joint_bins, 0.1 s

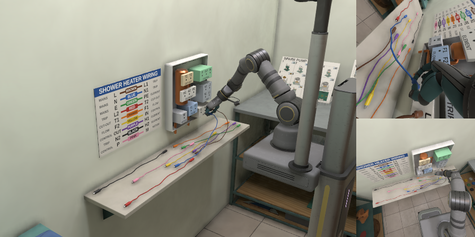R joints 0 39 -30 98 -100 -52 25, 554 -118 137, 40 -22 -89, 40 92 -5, 0, tips 12 30 89, 17 47 92, 5 38 52. Torso joints 590. Base. Camera -471 1410 835, 59 -72 -37, -77 -63 1

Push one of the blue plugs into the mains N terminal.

134 132 129 120 123 115 121 2 128 129 127 128 127 126 128 128 128 128 128 128 128
